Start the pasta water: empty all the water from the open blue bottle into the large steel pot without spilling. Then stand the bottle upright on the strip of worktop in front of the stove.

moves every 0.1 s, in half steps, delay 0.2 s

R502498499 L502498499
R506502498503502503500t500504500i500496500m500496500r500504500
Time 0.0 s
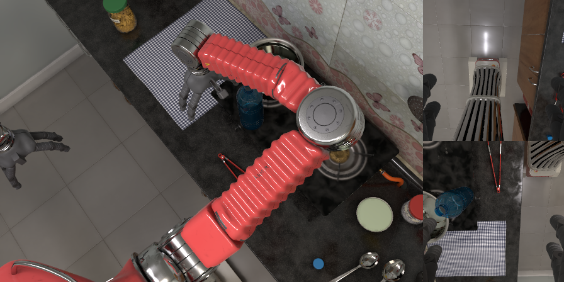C568 R469742370500600500422500438126t518426647i518574647m482574647r482426647e531668318 L361736327500600500578500562126t518574647i518426647m482426647r482574647e315686260

R514508499508502507500t500507500i500493500m500493500r500507500
R527518499516504513500t500510500i500491500m500491500r500509500e522480451
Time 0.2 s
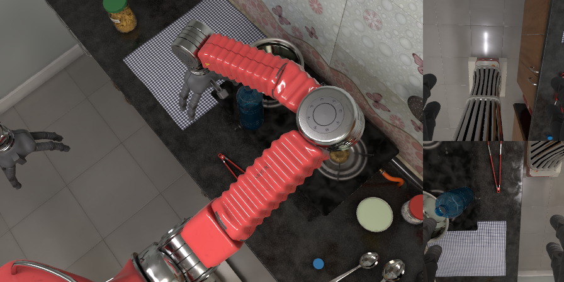C568 R469742370500600500422500438126t518426647i518573647m482573647r482427647e531668318 L361736327500600500578500562126t518574647i518426647m482426647r482574647e315686260

R542526497522508521500t500504501i500494502m500494502r500506502e527470429
R550532495527512524500t500514503i500478504m500478504r500522504
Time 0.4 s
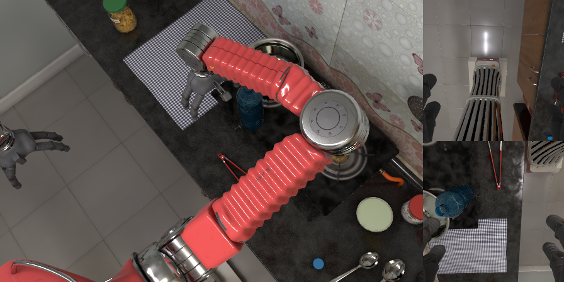C568 R471743370497600504421500439120t518432647i518568647m482568647r482432647e532668315 L360737327500600500578500562126t518574647i518426647m482426647r482574647e315686260

R555534494527512524500t500498499i500499499m500499499r500501499
R557538495526510525500t500499498
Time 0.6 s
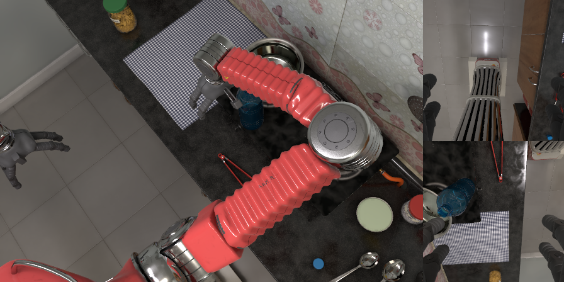C568 R475747370488598513419498441112t518436648i518564648m482564648r482436648e535664308 L361736327500600500578500562126t518574647i518426647m482426647r482574647e315686260

R560538495526510525500t500505500i500494500m500494500r500506500
R561540492524512524500t500522501i500471500m500471500r500529500
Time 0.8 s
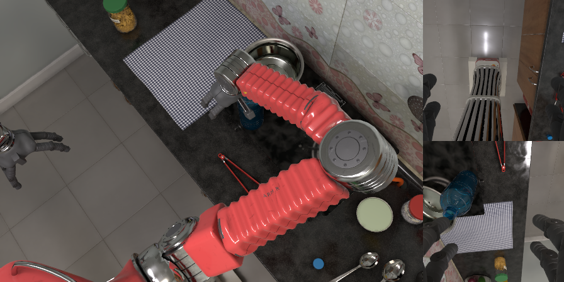C568 R482752370478594526416495445106t518437647i518559648m482559648r482441648e540662295 L361736327500600500578500562126t518574647i518426647m482426647r482574647e315686260

R562542488526514523500t500498499i500504499m500504499r500496499
R562544488525514521500e518516449
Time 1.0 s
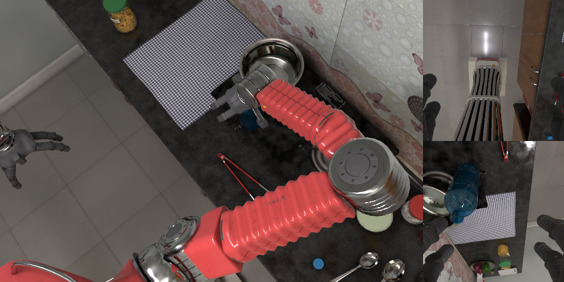C568 R489756370470588536415493448084t518448648i518548649m482548649r482452649e543664287 L361736327500600500578500562126t518574647i518426647m482426647r482574647e315686260

R561548487526516520500e517522458
R547544488524516514500
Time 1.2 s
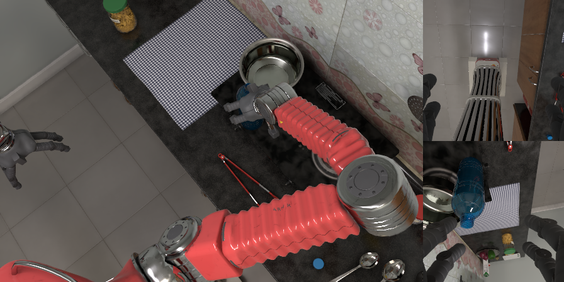C568 R493760369467584544413491451089t518445648i518550649m482550649r482450649e544665284 L361736327500600500578500562126t518574647i518426647m482426647r482574647e315686260

R525532490516514507500
R511524491511510504500t500499500
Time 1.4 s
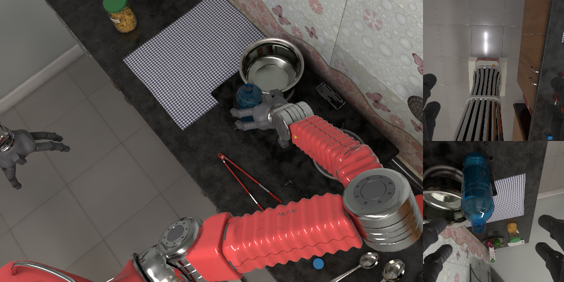C568 R499765368464576554411489455107t518438646i518561647m482561647r482439647e546667279 L361736327500600500578500562126t518574647i518426647m482426647r482574647e315686260

R505522493511508504500
R509522495513510503500
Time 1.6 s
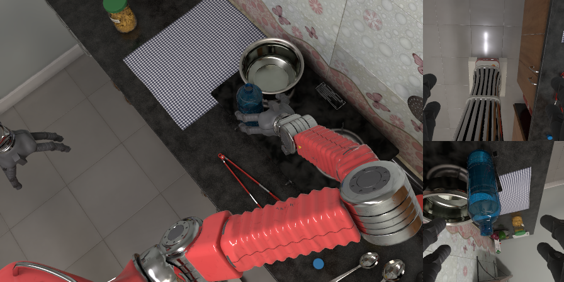C568 R502769367465572560409489459109t518437646i518562647m482562647r482438647e542661286 L361736327500600500578500562126t518574647i518426647m482426647r482574647e315686260

R510532490517514502500
R504544489524518501500e492534573
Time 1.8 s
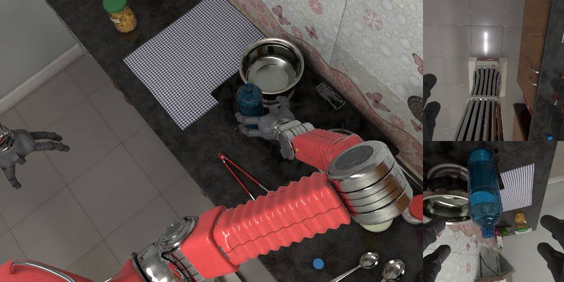C568 R502771367465569563408490461109t518437646i518562647m482562647r482438647e541660288 L360737328500600500578500562126t518574647i518426647m482426647r482574647e315686260

R495554491530522502500e502566578
R489558493531524500500
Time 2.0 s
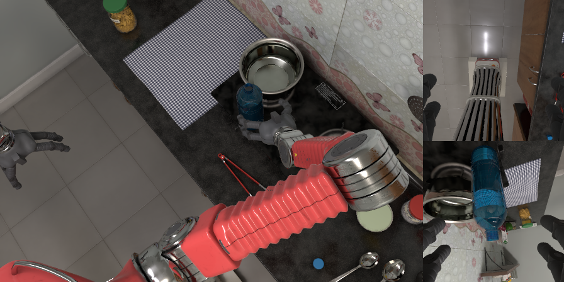C568 R503775366469565570406492466110t518437646i518562647m482562647r482438647e540661293 L361736327500600500578500562126t518574647i518426647m482426647r482574647e315686260

R485556494530524499500 L500498500
R482554494530524499500
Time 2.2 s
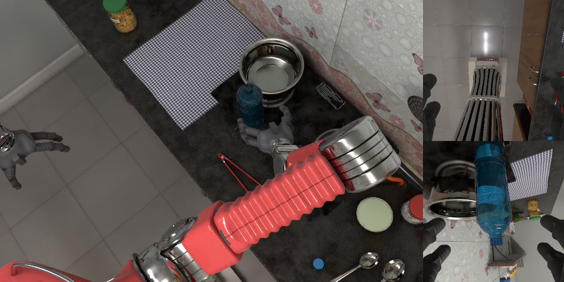C568 R502781365475556579404495473110t518437646i518562647m482562647r482438647e540667302 L361736327500600500578500562126t518574647i518426647m482426647r482574647e315686260

R478554495531524500500
R473552499531524500500
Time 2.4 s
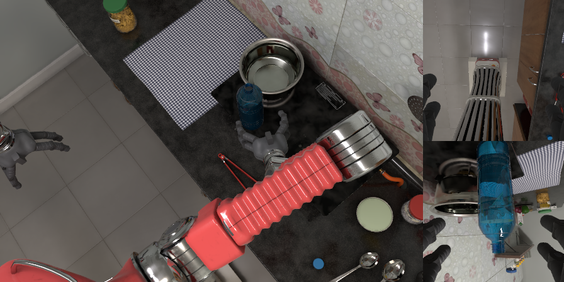C568 R501787365482547586402498481110t518437646i518562647m482562647r482438647e541679309 L361736327500600500578500562126t518574647i518426647m482426647r482574647e315686260

R474550500530522499500
R474548500528520500500
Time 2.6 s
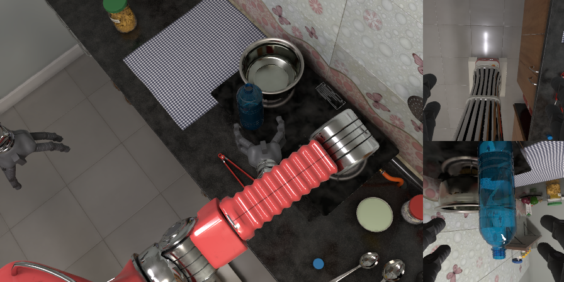C568 R498793364490537592401499489110t518437646i518562647m482562647r482438647e539693316 L361736327500600500578500562126t518574647i518426647m482426647r482574647e315686260

R479538499526518500500
R483530498520514499500
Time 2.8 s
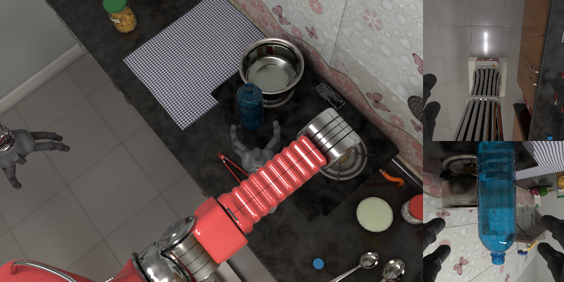C568 R496798365497527596400500497110t518437646i518562647m482562647r482438647e535707323 L361736327500600500578500562126t518574647i518426647m482426647r482574647e315686260

R489520499513510500500
R492512499508506501500
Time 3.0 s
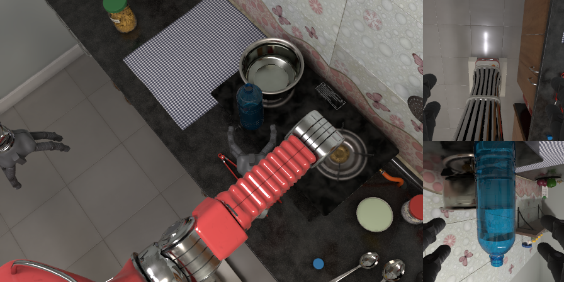C568 R494802365503518598400500503110t518437646i518562647m482562647r482438647e529719327 L361736327500600500578500562126t518574647i518426647m482426647r482574647e315686260

hold
hold
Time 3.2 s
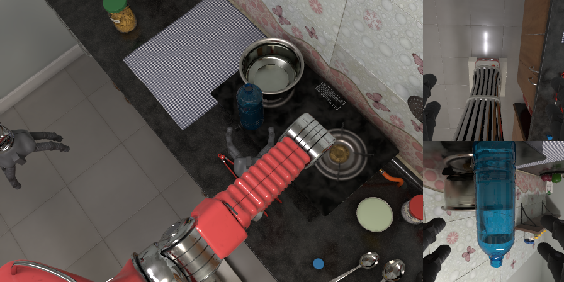C568 R492804365506514599400500506110t518437646i518562647m482562647r482438647e526725329 L361736327500600500578500562126t518574647i518426647m482426647r482574647e315686260

R502498499
hold
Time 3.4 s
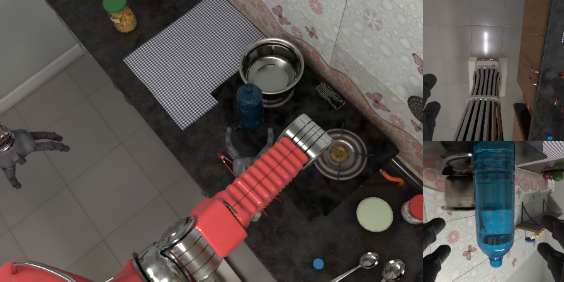C568 R492805365507513599400500507110t518437646i518562647m482562647r482438647e525727329 L361736327500600500578500562126t518574647i518426647m482426647r482574647e315686260

Rt500502500
R501502514
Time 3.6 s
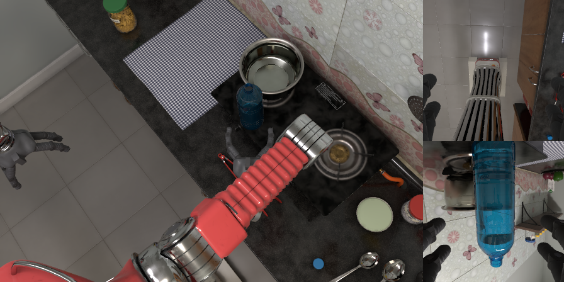C568 R492805365507513599400500507110t518437646i518562647m482562647r482438647e525727329 L361736327500600500578500562126t518574647i518426647m482426647r482574647e315686260

R502510537t500507501i500492501m500492501r500508501
R502516563t500502501i500499500m500499500r500501500
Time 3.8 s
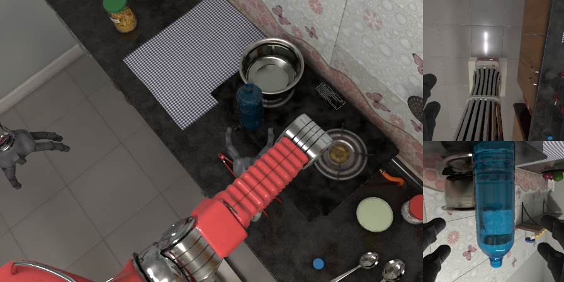C568 R492805365506513599400500507109t518438646i518562647m482562647r482438647e525727329 L361736327500600500578500562126t518574647i518426647m482426647r482574647e315686260

R504516582t500503500i500497500m500497500r500503500
R505512583i500497499m500497499r500503499
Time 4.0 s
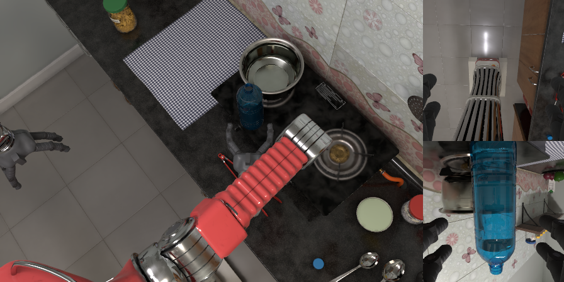C568 R492807370506513599400500506101t518441647i518559647m482559647r482441647e524727329 L361736327500600500578500562126t518574647i518426647m482426647r482574647e315686260

R506508575
R504504556t500502500i500496500m500496500r500504500
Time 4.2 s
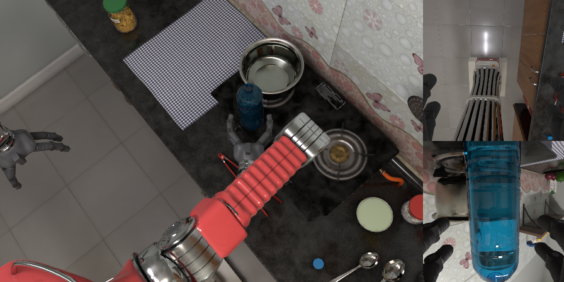C568 R493809380506513599400500506100t518442647i518559647m482559647r482441647e524727330 L361736327500600500578500562126t518574647i518426647m482426647r482574647e315686260

R502502534t500503500i500496500m500496500r500504500
R500500516t500504500i500496500m500496500r500504500
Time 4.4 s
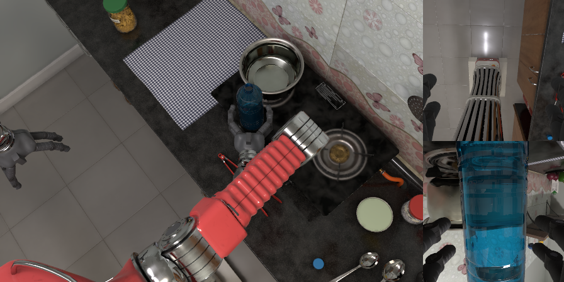C568 R493810387507513599400500507096t518443647i518556647m482556647r482444647e523727331 L361736327500600500578500562126t518574647i518426647m482426647r482574647e315686260

R501498504
Rt500501500i500497500m500497500r500503500
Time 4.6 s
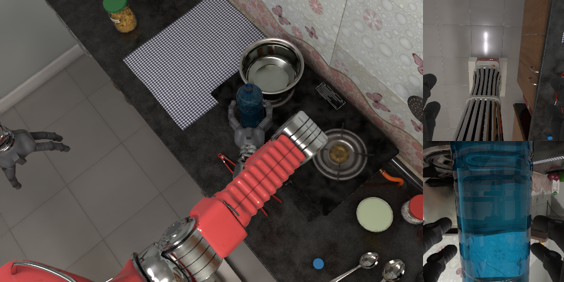C568 R493810391506513599400500507092t518445647i518553647m482553647r482447647e522727331 L361736327500600500578500562126t518574647i518426647m482426647r482574647e315686260

Rt500507500i500488500m500488500r500512500
Rt500501500i500497500m500497500r500503500
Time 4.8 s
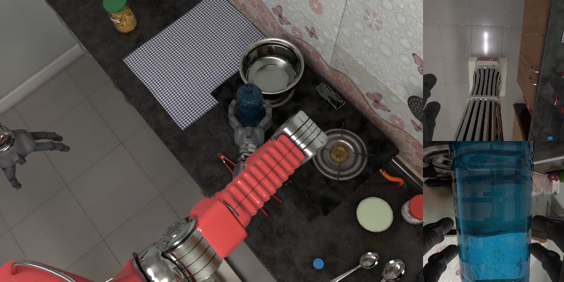C568 R493810391506513599400500507089t518447647i518552647m482552647r482448647e522727331 L361736327500600500578500562126t518574647i518426647m482426647r482574647e315686260

Rt500503500i500501500r500503500
Rt500502500i500501500r500501500
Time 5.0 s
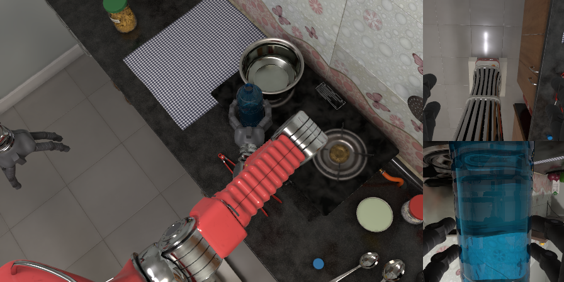C568 R493810391506513599400500506081t518450647i518548647m482547647r482453647e522727331 L361736327500600500578500562126t518574647i518426647m482426647r482574647e315686260

Rt500504500r500501500
Rt500504500r500499500
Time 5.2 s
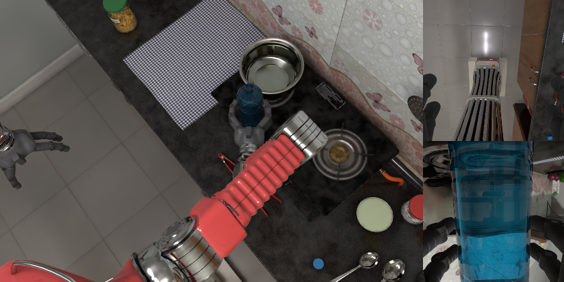C568 R493810391506513599400500507082t518451647i518549647m482548647r482453647e522727331 L361736327500600500578500562126t518574647i518426647m482426647r482574647e315686260

Rt500504500r500499500
Ri500492500m500493500r500507500
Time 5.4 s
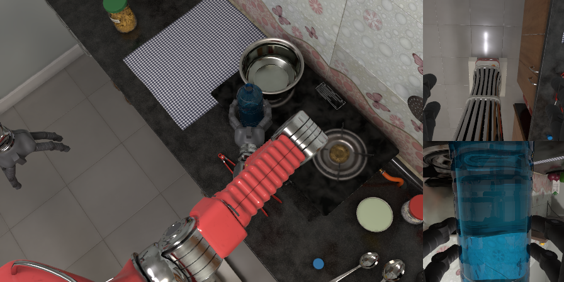C568 R494810391506513599400500507080t518453647i518549647m482548647r482453647e522727331 L361736327500600500578500562126t518574647i518426647m482426647r482574647e315686260

Rt500510500i500482499m500482499r500518499
Rt500518498i500472497m500472497r500527496
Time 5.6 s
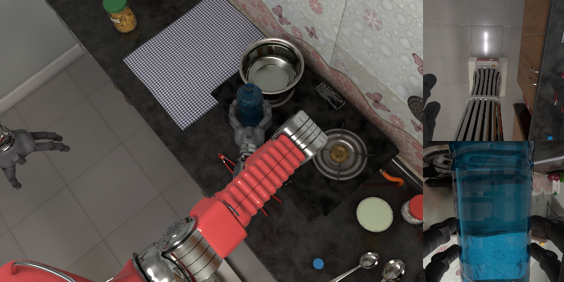C568 R494810391506513599400500507080t518453647i518549647m482548647r482452647e522727331 L361736327500600500578500562126t518574647i518426647m482426647r482574647e315686260

Rt500518498i500473497r500527496
hold
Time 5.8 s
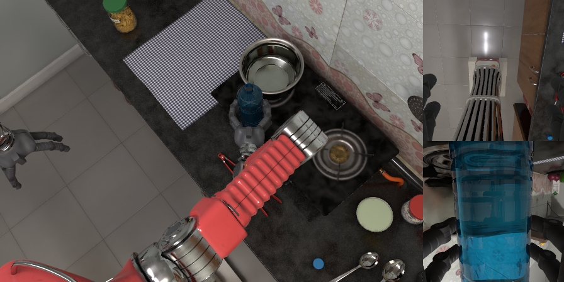C568 R493810391506513599400500507076t518454647i518546647m482545647r482455647e522727331 L361736327500600500578500562126t518574647i518426647m482426647r482574647e315686260

hold
hold
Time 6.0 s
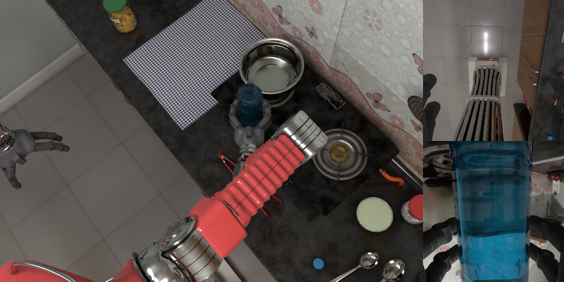C568 R493810391506513599400500507074t518455647i518545647m482544647r482456647e522727331 L361736327500600500578500562126t518574647i518426647m482426647r482574647e315686260

hold
hold
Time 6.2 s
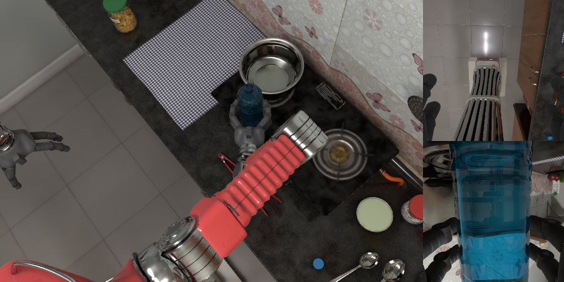C568 R493810391506513599400500507074t518455647i518545647m482544647r482456647e522727331 L361736327500600500578500562126t518574647i518426647m482426647r482574647e315686260

R501496494
hold
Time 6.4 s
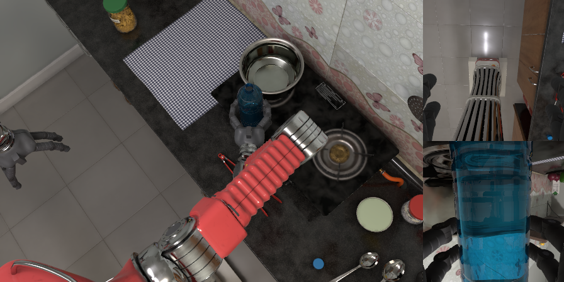C568 R493810391506513599400500507074t518455647i518545647m482544647r482456647e522727331 L361736327500600500578500562126t518574647i518426647m482426647r482574647e315686260

hold
R500494497
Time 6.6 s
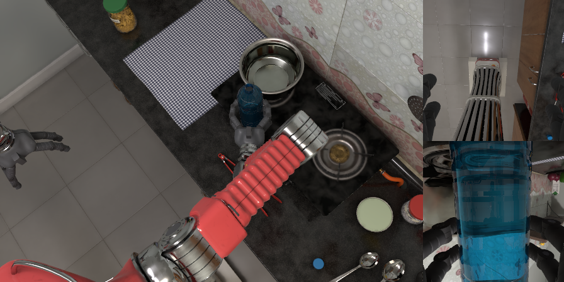C568 R493810391506513599400500507074t518455647i518545647m482544647r482456647e522727331 L361736327500600500578500562126t518574647i518426647m482426647r482574647e315686260

R501484494499502498500
R501472489497504497500
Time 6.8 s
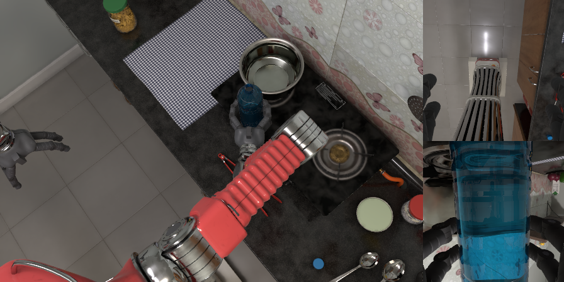C568 R493810391506513599400500507074t518455647i518545647m482544647r482456647e523727331 L361736327500600500578500562126t518574647i518426647m482426647r482574647e315686260

R506454479495510494500
R515444470490514488500
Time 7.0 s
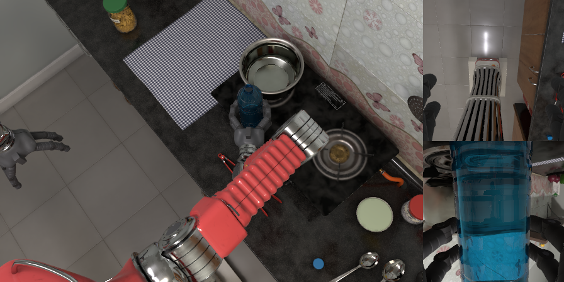C568 R493809390507515599400501507074t519455647i518545647m482544647r482456647e523726331 L361736328500600500578500562126t518574647i518426647m482426647r482574647e315686260

R525442467485518481500
R535452470481518477500
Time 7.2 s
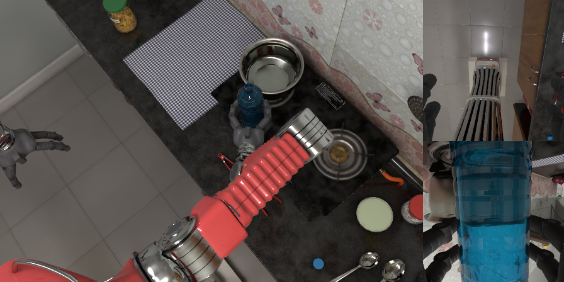C568 R494805387512517598401504512074t519455647i518545647m482544647r482456647e525723330 L361736328500600500578500562126t518574647i518426647m482426647r482574647e315686260

R542466476481518474500
R550476485481518474500
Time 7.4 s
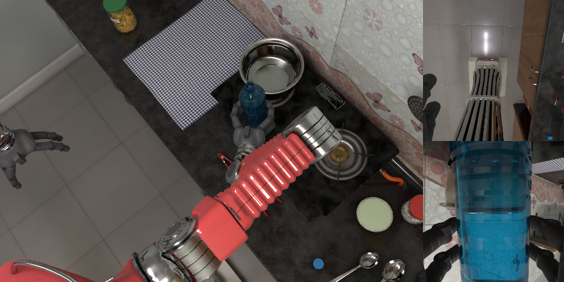C568 R498800384520522595402513518074t519455647i518545647m482544647r482456647e528717329 L361736327500600500578500562126t518574647i518426647m482426647r482574647e315686260

R553482493481516474500
R558484499482516471500
